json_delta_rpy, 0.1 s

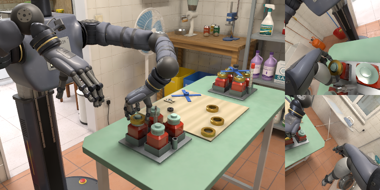R 490 -225 287, 1 0 -100, 94 34 0, 96, tips 15 -12 123, 21 106 124, 4 106 125, -13 107 122, -28 104 102. L 476 38 109, 0 0 -100, 87 50 0, 33, tips 15 -13 124, 15 -78 125, 6 -45 63, -10 -43 56, -22 -42 51. Base. Camera 990 -634 557, -54 74 -39, 81 59 -1

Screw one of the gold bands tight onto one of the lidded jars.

{"left": {"rotation": {"roll": -0.2, "pitch": 0.1, "yaw": -5.2}, "grip": 0.20, "thumb": {"thumb_x": -0.5, "thumb_y": 8.0, "thumb_z": 1.0}, "index": {"index_x": -0.6, "index_y": -8.1, "index_z": 1.0}}}
